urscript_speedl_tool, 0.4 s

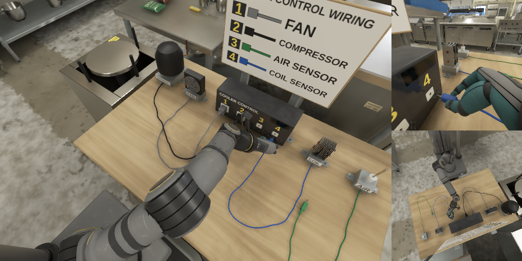R 247 649 377, 42 72 56, 80 0 -60, 3, tips 13 27 104, 13 47 105, 6 38 53. Base. Camera 706, -2 83 56, 100 3 0

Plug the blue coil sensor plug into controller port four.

speedl(in_tool([0.014, -0.006, 0.016, -0.04, -0.02, 0.05]), a=5)
rq_move(255)
set_thumb([0.000, 0.000, 0.000])
set_index([0.000, 0.000, 0.000])
set_middle([0.000, 0.000, 0.000])
set_base([0.000, 0.000, 0.000])
